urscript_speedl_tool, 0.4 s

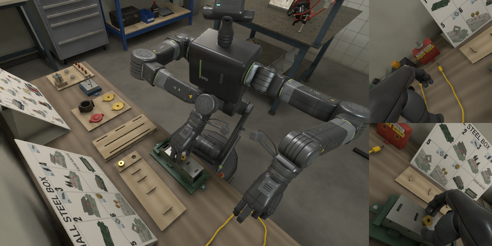R 23 661 419, -2 100 -2, -75 -3 -66, 31, tips 15 24 124, 24 70 125, 7 70 125, -10 41 61, -22 40 54. L 207 595 220, 0 100 0, 71 0 70, 66, tips 15 -6 124, 24 -87 126, 6 -88 125, -10 -40 66, -21 -40 59. Base. Camera 1598, 3 75 67, 100 -4 0

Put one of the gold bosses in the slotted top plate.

speedl(in_tool([-0.004, 0.006, -0.025, 0.00, 0.00, 0.00]), a=5) # right
rq_move(165) # right
set_thumb([0.000, -0.002, 0.002]) # right
set_index([0.000, 0.000, 0.000]) # right
set_middle([0.000, 0.000, 0.000]) # right
set_ring([0.000, -0.005, 0.007]) # right
set_little([0.002, 0.001, 0.009]) # right
speedl(in_tool([0.000, 0.000, 0.000, 0.00, 0.00, 0.00]), a=5) # left
rq_move(80) # left
set_thumb([0.000, 0.000, 0.000]) # left
set_index([0.000, 0.000, 0.000]) # left
set_middle([0.000, 0.000, 0.000]) # left
set_ring([0.000, 0.000, 0.000]) # left
set_little([0.000, 0.000, 0.000]) # left
set_base([0.000, 0.000, 0.000])
